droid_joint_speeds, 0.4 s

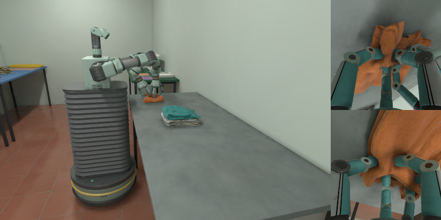R joints 106 -10 -120 75 -85 76 53, 480 116 20, -1 0 -100, -100 -1 1, 33, tips 0 -25 144, 21 12 143, -21 12 143. L joints 101 28 -113 141 -153 99 147, 407 114 27, 44 0 -90, 44 87 22, 12, tips 0 15 144, 11 -5 142, -13 -5 143. Torso joints 260. Base. Camera 156 -1557 473, 23 92 -32, 97 -23 2

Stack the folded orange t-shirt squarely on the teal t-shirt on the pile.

[0.00, 0.00, 0.00, 0.01, 0.00, 0.00, 0.01, 0.86, 0.000, -0.005, 0.008, 0.011, 0.007, 0.011, -0.011, 0.005, 0.010, 0.00, 0.00, 0.00, 0.00, 0.00, 0.00, 0.00, 1.00, 0.000, 0.000, 0.000, 0.000, 0.000, 0.000, 0.000, 0.000, 0.000, 0.000, 0.000, 0.000, 0.000]
